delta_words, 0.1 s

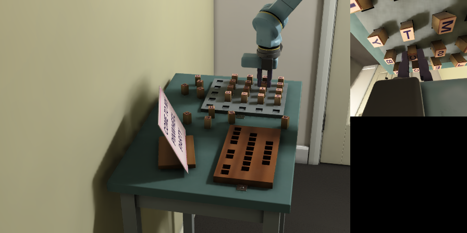R 255 659 1454, 0 100 0, -97 0 25, 16. Camera 1516, -2 47 89, 100 4 0

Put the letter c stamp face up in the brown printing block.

R up 7 tipaway 0 close 5
